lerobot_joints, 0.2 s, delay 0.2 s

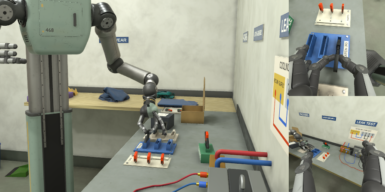R joints -14 45 30 116 -65 35 122, 455 -264 436, 42 91 -7, 89 -40 20, 126, tips 0 -75 145, 23 74 147, 0 74 147, -23 74 147. L joints -39 25 26 110 -56 -16 99, 327 342 71, 52 -38 -76, -66 -74 -8, 3, tips 0 11 144, 23 -78 144, 0 -9 146, -23 -78 145. Torso joints 906. Base. Camera 1595 -495 477, -83 53 -15, 54 84 0
{"right_j1.pos": -13.7, "right_j2.pos": 45.1, "right_j3.pos": 30.0, "right_j4.pos": 116.2, "right_j5.pos": -65.3, "right_j6.pos": 34.7, "right_j7.pos": 121.7, "right_grip.pos": 100, "right_thumb_x.pos": 0.0, "right_thumb_y.pos": -75.3, "right_thumb_z.pos": 145.1, "right_index_x.pos": 23.0, "right_index_y.pos": 73.6, "right_index_z.pos": 146.7, "right_middle_x.pos": 0.0, "right_middle_y.pos": 73.6, "right_middle_z.pos": 146.7, "right_ring_x.pos": -23.0, "right_ring_y.pos": 73.6, "right_ring_z.pos": 146.7, "left_j1.pos": -39.5, "left_j2.pos": 25.0, "left_j3.pos": 25.7, "left_j4.pos": 110.0, "left_j5.pos": -55.8, "left_j6.pos": -15.7, "left_j7.pos": 99.3, "left_grip.pos": 2, "left_thumb_x.pos": 0.0, "left_thumb_y.pos": 11.2, "left_thumb_z.pos": 143.7, "left_index_x.pos": 23.0, "left_index_y.pos": -78.4, "left_index_z.pos": 144.5, "left_middle_x.pos": 0.0, "left_middle_y.pos": -9.5, "left_middle_z.pos": 145.7, "left_ring_x.pos": -23.0, "left_ring_y.pos": -78.4, "left_ring_z.pos": 144.5, "t1.pos": 905.6, "forward.pos": 0.0, "left.pos": 0.0, "turn_left.pos": 0.0}

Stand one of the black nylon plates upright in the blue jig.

{"right_j1.pos": -13.7, "right_j2.pos": 45.1, "right_j3.pos": 30.0, "right_j4.pos": 116.2, "right_j5.pos": -65.3, "right_j6.pos": 34.7, "right_j7.pos": 121.7, "right_grip.pos": 100, "right_thumb_x.pos": 0.0, "right_thumb_y.pos": -75.3, "right_thumb_z.pos": 145.1, "right_index_x.pos": 23.0, "right_index_y.pos": 73.6, "right_index_z.pos": 146.8, "right_middle_x.pos": 0.0, "right_middle_y.pos": 73.6, "right_middle_z.pos": 146.8, "right_ring_x.pos": -23.0, "right_ring_y.pos": 73.6, "right_ring_z.pos": 146.8, "left_j1.pos": -39.3, "left_j2.pos": 24.9, "left_j3.pos": 25.6, "left_j4.pos": 109.5, "left_j5.pos": -55.6, "left_j6.pos": -15.7, "left_j7.pos": 98.8, "left_grip.pos": 0, "left_thumb_x.pos": 0.0, "left_thumb_y.pos": 13.7, "left_thumb_z.pos": 141.2, "left_index_x.pos": 23.0, "left_index_y.pos": -89.9, "left_index_z.pos": 138.5, "left_middle_x.pos": 0.0, "left_middle_y.pos": -2.0, "left_middle_z.pos": 139.2, "left_ring_x.pos": -23.0, "left_ring_y.pos": -89.9, "left_ring_z.pos": 138.5, "t1.pos": 905.6, "forward.pos": -0.2, "left.pos": 0.1, "turn_left.pos": 0.0}
